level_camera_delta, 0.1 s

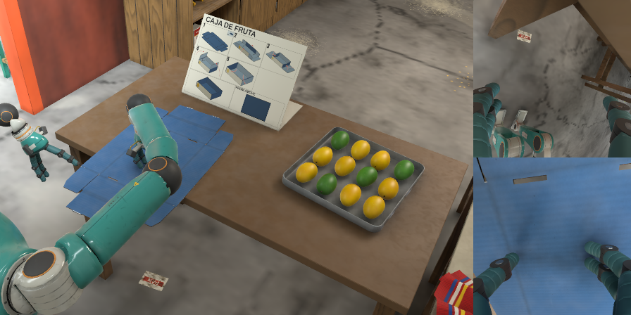R -203 1015 1143, 11 99 6, -86 7 51, 84, tips 0 -51 145, 12 49 146, -12 50 147. L -529 1098 1211, 56 82 -10, 81 -57 -14, 126, tips 0 75 146, 12 -74 147, -12 -74 147. Base. Camera 1839, 3 64 76, 100 -5 0

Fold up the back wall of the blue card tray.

R501511499499500499501t500500500i500502501m500500500 L518499488500498500500t500500500m500500500 B500500500
